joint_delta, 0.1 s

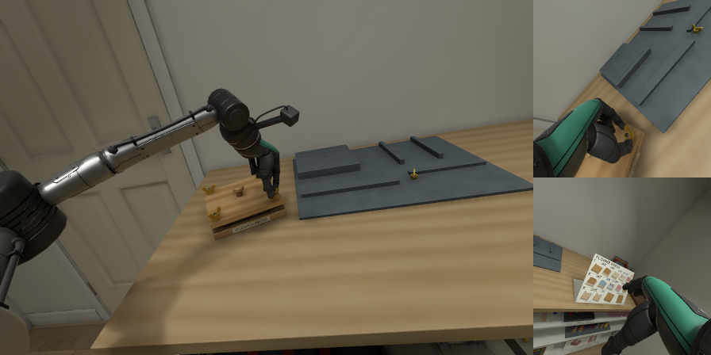R joints 133 84 -54 118 -94 91 -147, 449 -341 338, 43 0 -91, 91 0 43, 96, tips 15 -12 123, 21 106 124, 4 106 125, -13 107 122, -28 104 102. L joints 141 73 -112 99 79 -76 46, 588 391 70, -10 -4 -99, -94 -33 11, 11, tips 16 -28 124, 15 -65 125, 6 -44 75, -10 -40 66, -21 -39 59. Torso joints 113. Base. Head 39 11. Camera 217 58 333, 67 62 -42, 60 -78 -20

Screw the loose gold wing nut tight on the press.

R500500500500499499500500t500500500 L491540508552450543497498t499498500i500500500m500500500r500501499l500500500 E500500
